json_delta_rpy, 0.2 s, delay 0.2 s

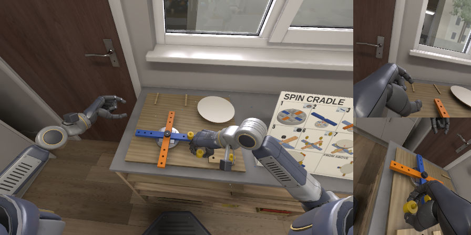R 365 -94 80, 0 0 -100, 50 87 0, 22, tips 15 29 123, 24 66 125, 7 66 125, -10 43 56, -22 42 51. L 501 217 199, 36 -77 -53, -92 -19 -36, 27, tips 15 -18 124, 15 -76 126, 6 -44 74, -10 -40 66, -22 -40 59. Base. Head 0 50. Camera 110 1 604, 65 0 -76, 0 -100 0

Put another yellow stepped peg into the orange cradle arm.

{"right": {"position": {"x": -0.4, "y": 45.7, "z": 5.9}, "grip": 0.07}}
